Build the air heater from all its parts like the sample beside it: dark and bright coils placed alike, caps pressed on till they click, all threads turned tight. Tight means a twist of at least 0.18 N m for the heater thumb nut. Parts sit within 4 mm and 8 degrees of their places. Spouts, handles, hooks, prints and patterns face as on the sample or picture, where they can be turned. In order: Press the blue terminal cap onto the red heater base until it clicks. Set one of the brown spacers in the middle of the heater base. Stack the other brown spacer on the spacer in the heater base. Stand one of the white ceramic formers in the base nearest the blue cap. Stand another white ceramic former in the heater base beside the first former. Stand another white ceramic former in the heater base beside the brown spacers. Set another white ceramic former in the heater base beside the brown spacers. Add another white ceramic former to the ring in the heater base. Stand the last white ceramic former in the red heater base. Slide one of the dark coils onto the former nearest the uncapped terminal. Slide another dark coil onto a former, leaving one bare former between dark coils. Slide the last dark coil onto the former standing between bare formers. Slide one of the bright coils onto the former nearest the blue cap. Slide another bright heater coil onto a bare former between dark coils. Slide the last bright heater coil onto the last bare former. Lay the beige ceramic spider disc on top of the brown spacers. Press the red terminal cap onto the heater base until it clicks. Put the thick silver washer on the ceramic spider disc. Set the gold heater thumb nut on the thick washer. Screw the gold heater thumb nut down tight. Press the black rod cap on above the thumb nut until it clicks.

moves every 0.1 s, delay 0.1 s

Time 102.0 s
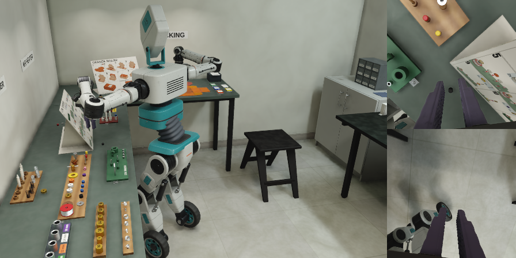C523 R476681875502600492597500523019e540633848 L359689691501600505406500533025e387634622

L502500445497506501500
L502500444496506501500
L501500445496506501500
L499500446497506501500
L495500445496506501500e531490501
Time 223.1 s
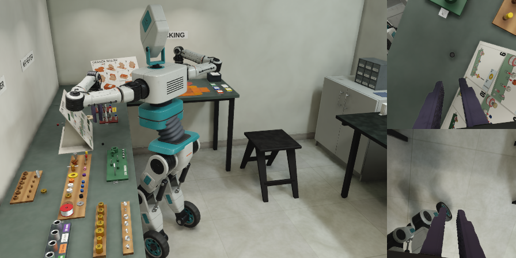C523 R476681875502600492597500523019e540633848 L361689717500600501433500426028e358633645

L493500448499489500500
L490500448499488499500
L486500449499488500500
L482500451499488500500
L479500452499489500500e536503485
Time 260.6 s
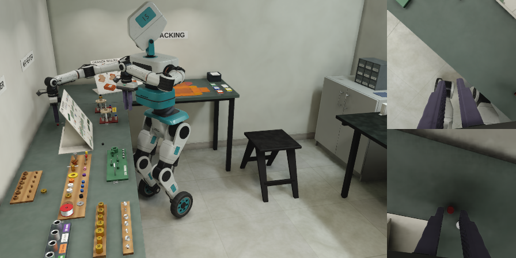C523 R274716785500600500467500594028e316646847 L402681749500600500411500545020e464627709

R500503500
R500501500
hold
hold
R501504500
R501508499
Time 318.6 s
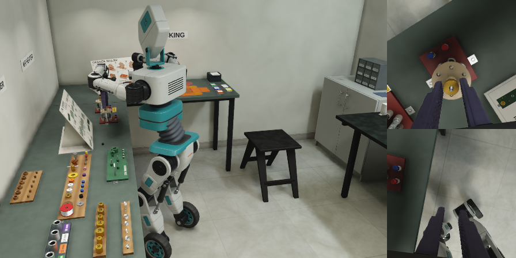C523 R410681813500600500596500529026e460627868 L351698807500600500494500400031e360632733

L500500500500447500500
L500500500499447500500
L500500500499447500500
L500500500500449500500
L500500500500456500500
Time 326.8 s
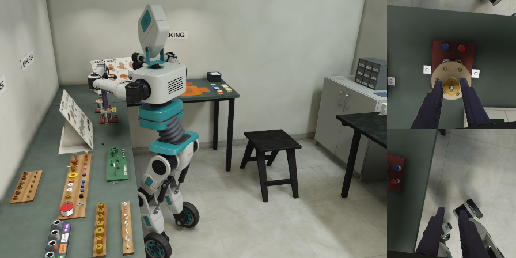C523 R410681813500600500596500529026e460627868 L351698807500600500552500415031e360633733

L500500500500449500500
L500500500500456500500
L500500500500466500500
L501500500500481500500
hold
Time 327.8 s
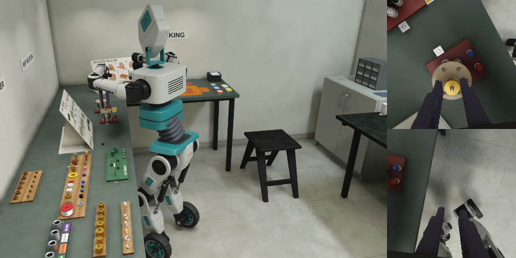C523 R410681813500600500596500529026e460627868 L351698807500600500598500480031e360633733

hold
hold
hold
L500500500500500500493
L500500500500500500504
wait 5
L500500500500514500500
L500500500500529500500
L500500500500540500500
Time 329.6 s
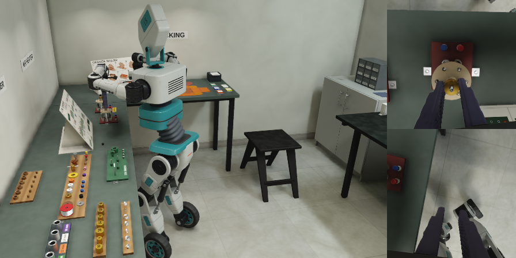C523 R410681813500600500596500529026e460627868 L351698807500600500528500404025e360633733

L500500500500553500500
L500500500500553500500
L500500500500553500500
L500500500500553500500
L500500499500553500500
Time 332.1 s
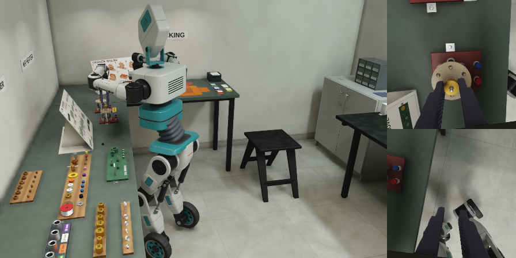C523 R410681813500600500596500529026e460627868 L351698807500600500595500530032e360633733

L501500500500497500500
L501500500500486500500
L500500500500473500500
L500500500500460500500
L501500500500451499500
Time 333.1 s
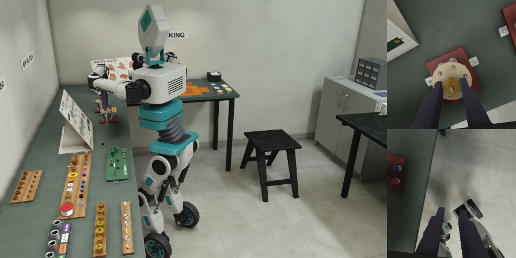C523 R410681813500600500596500529026e460627868 L351698807500600500497500600031e360633733

L500500501500447500500
L500500500500447500500
L500500500500447500500
L500500500500447500500
L500500500500447500500
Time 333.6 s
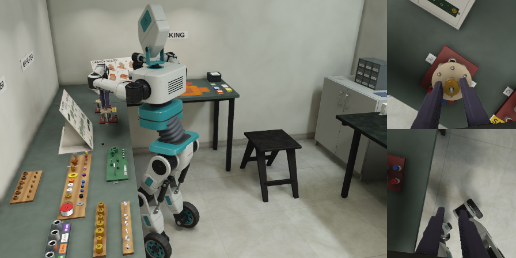C523 R410681813500600500596500529026e460627868 L351698807500600500413500550031e360632733

L500500500500447500500
L500500500500447500500
L500500500500448500500
L500500500500448500500
L500500500500447500500
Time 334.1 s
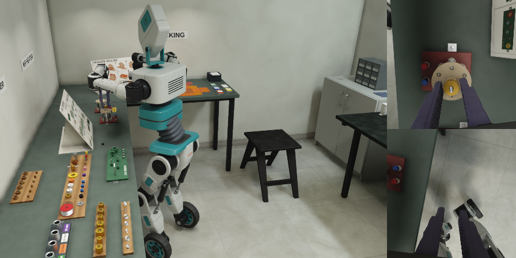C523 R410681813500600500596500529026e460627868 L351698807500600500412500453031e360632733

L500500500500447500500e500503501
L500500500500447500500
L500501500500447500500
L500500500500447500500
L500500500500447500500
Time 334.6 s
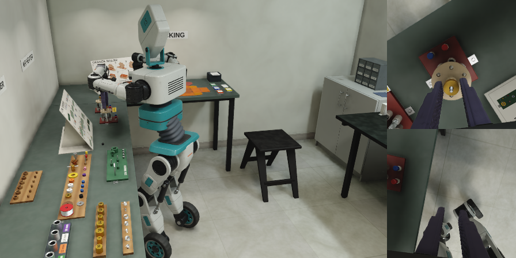C523 R410681813500600500596500529026e460627868 L351699807500600500494500400031e360633733

L500500500500447500500
L500500500500447500500
L500500500500447500500
L500500500500449499500
L500500500500456499500
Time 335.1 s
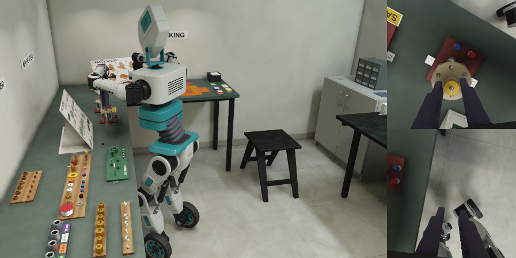C523 R410681813500600500596500529026e460627868 L351699807500600500581500442031e360633732

L500500500499466500500
L500500500499482500500
L500500500500494500500
hold
L500500500500500500488
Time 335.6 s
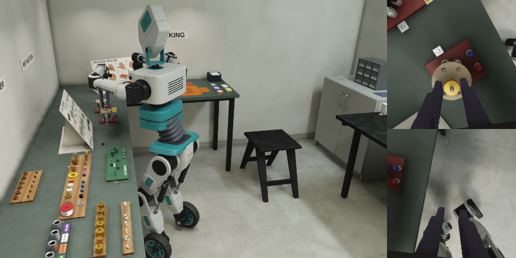C523 R410681813500600500596500529026e460627868 L351698807500600500598500480031e360632733

hold
hold
hold
hold
hold
L500500500500500500493
L500500500500500500504
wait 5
L500500500500514500500
L500500500500528500500
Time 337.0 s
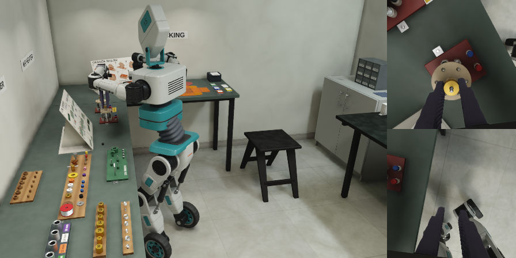C523 R410681813500600500596500529026e460627868 L351698807500600500598500480025e360632733

L500500500500539500500
L500500500500547500500
L500500500500551500500
L500500500500552500500
L500500500500552500500
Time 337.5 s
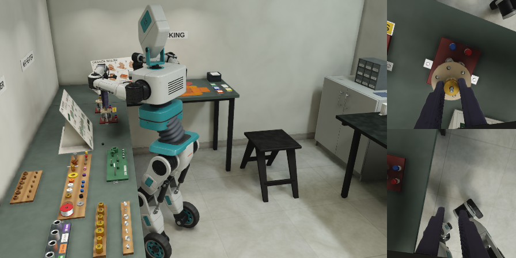C523 R410681813500600500596500529026e460627868 L351699807500600500557500418025e360633733

L500500500500551500500
L500500500500551500500
L500500500500552500500
L500500500500552500500
L500500500500551500500
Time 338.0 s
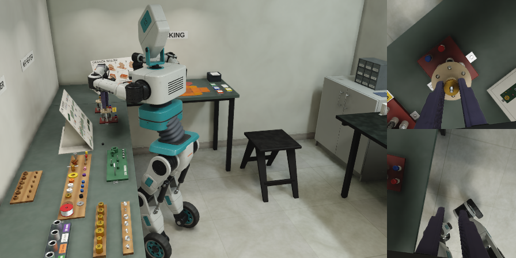C523 R410681813500600500596500529026e460627868 L351699807500600500462500407025e360633733

L500500500500551500500
L500500500500552500500
L500500500500552500500
L500500500500552500500
L500500500500551500500
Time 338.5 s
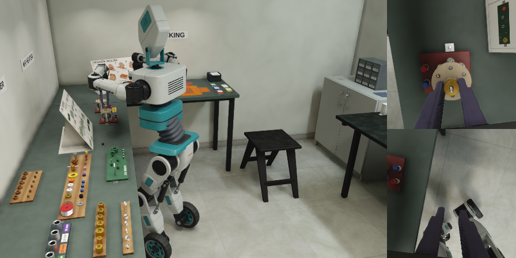C523 R410681813500600500596500529026e460627868 L351699807500600500402500481025e360633733

L500500500500551500500
L500500500500552500500
L500500500500552500500
L500500500500551500500
L500500500500551500500
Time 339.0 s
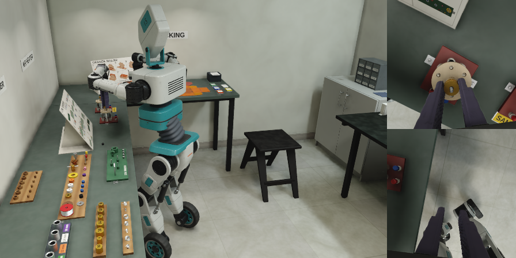C523 R410681813500600500596500529026e460627868 L351699807500600500430500571025e360633733

L500500500500552500500
L500500500500552500500
L500501500500551500500
L500501500500551500500
L500501500500552500500
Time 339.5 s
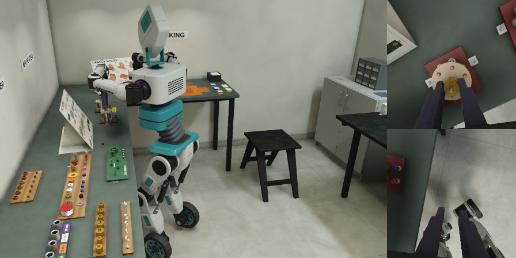C523 R410681813500600500596500529026e460627868 L351699807500600500530500595025e360633733

L500501500500551500500
L500501500500543500500
L500501500500532500510
L500500500500518500506
L500500500500506500500
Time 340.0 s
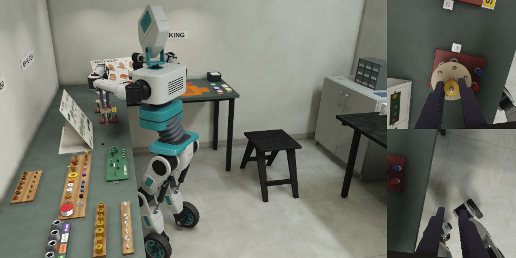C523 R410681813500600500596500529026e460627868 L351699807500600500587500549025e360633733

hold
L500500500500498500500
L499500500500487500500
L499500500500475500500
L500500500500463500500
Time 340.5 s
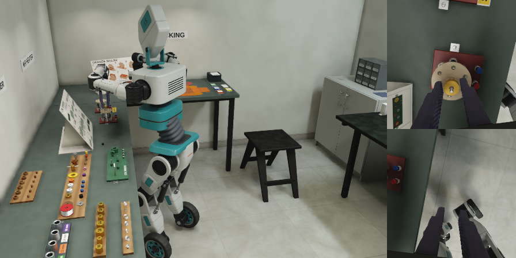C523 R410681813500600500596500529026e460627868 L351699807500600500586500552031e360633733

L500500500500455500500
L500500500500452500500
L500500500500451500500
L500500500500451500500
L500500500500451500500
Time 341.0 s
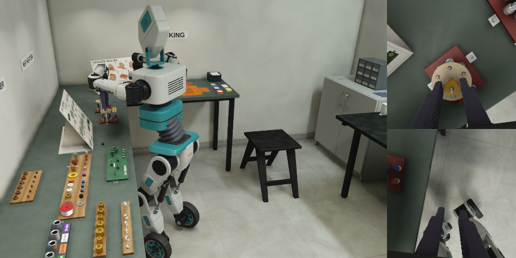C523 R410681813500600500596500529026e460627868 L351699807500600500520500598031e360633733

L500500500500452500500
L500500500500452500500
L500500500500451500500
L500500500500451500500
L500500500500451500500
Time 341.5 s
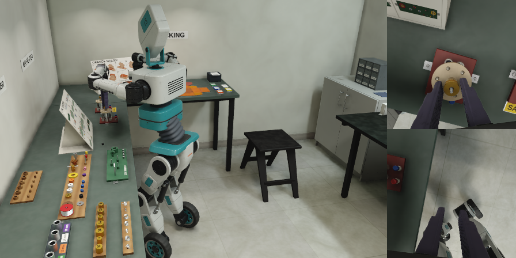C523 R410681813500600500596500529026e460627868 L351699807500600500433500574031e360633733

L500500500500453500500
L500500500500460500500
L500500500500469500500
L500500500500482500500
hold
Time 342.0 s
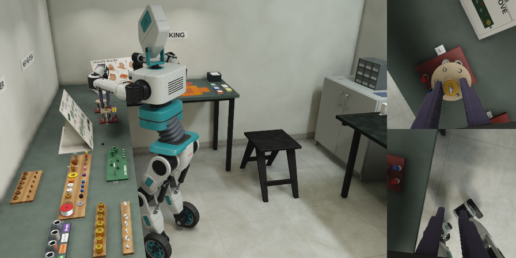C523 R410681813500600500596500529026e460627868 L351699807500600500400500503031e360632733

hold
L500500500500501500488
hold
L500500500500500500500
hold
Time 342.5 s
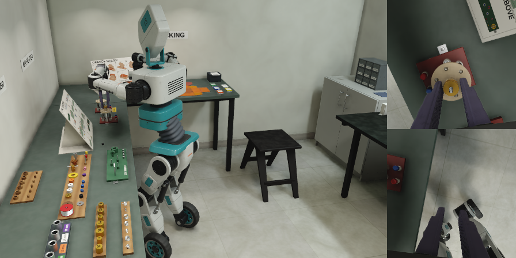C523 R410681813500600500596500529026e460627868 L351699807500600500400500499029e360632733

hold
hold
L500500500500511500493
L500500500500523500504
L500500500500533500500
L500500500500539500500
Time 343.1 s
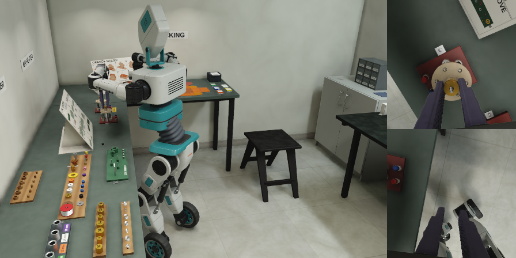C523 R410681813500600500596500529026e460627868 L351699807500600500401500515025e360633733

L500500500500542500500
L500500500500543500500
L500500500500543500500
L500500500500541500500
L500500500500535500500
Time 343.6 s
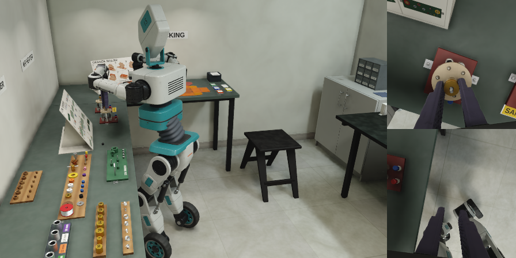C523 R410681813500600500596500529026e460627868 L351699807500600500448500586025e360633733

L500500500500527500500
L500500500500516500500
hold
hold
L500500500500510500500
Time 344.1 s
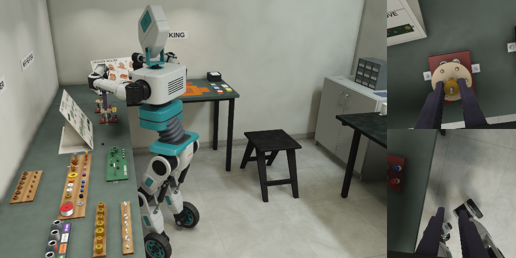C523 R410681813500600500596500529026e460627868 L351699807500600500480500598025e360633733

L500500500500522500500
L500500500500531500500
L500500500500538500500
L500500500500536500500
L500500500500528500500
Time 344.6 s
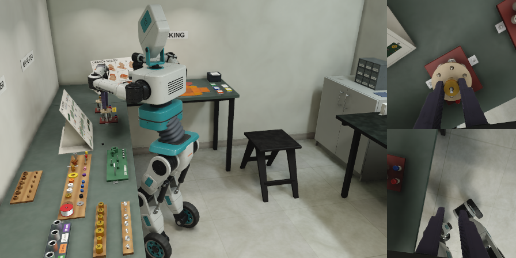C523 R410681813500600500596500529026e460627868 L351699807500600500523500597026e360633733

L500500499500516500500
hold
hold
L500500500500500500510
L500500500500500500508
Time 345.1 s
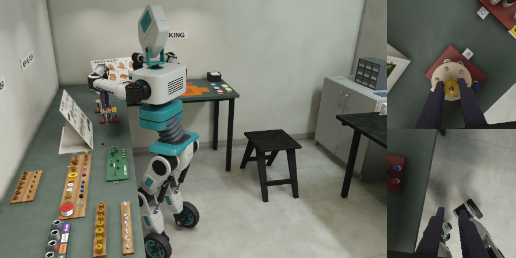C523 R410681813500600500596500529026e460627868 L351699807500600500547500588025e360633733

hold
hold
hold
hold
L500493500
L500485499
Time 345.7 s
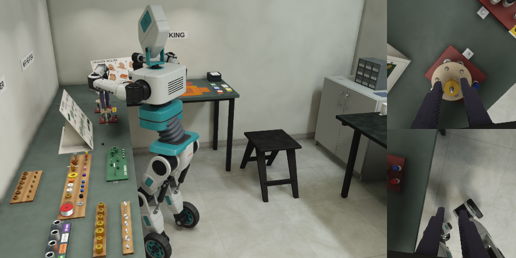C523 R410681813500600500596500529026e460627868 L351699807500600500547500588033e360633733

L501475492
L503470483500499499495
L505476468500497499500
L508488454500496500500
L509496448499496500500
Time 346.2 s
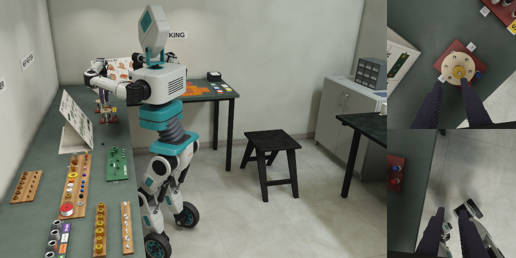C523 R410681813500600500596500529026e460627868 L353686797500600501544499590030e352626718

L509500447499496499500
L509501447499496499500
L509501446499496499500
L510500447499496499500
L510501447499496499500
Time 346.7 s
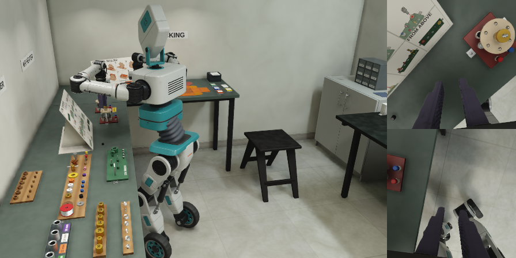C523 R410681813500600500596500529026e460627868 L357686771499600501538499592028e346627696

L509501447499495499500
L509501447499495499500
L509501447498496499500
L509501447498496499500
L510501447499496499500
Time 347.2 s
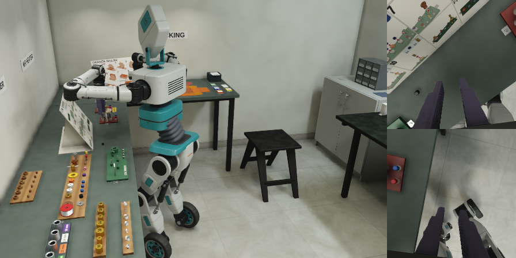C523 R410681813500600500596500529026e460627868 L362686741499600501530499595028e347629668

L509502448499496499500
L508510453499496499500
L507519461499497499500
L505527474499498499500
L502533486
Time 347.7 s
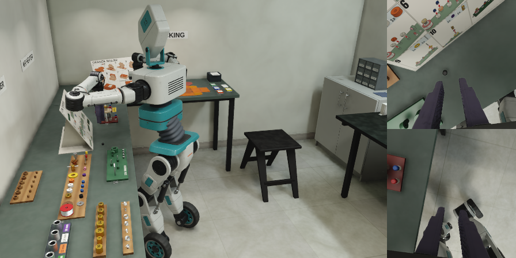C523 R410681813500600500596500529026e460627868 L367691714500600500523500597028e362634638

L501536494
L500537498
L500536500e500508501
L500534500e500507501
L500526500
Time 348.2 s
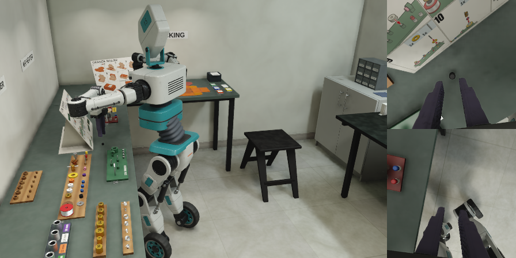C523 R410681813500600500596500529026e460627868 L367710711501600500523500597028e363639636

L500517500
L499508500
L500503500
hold
hold
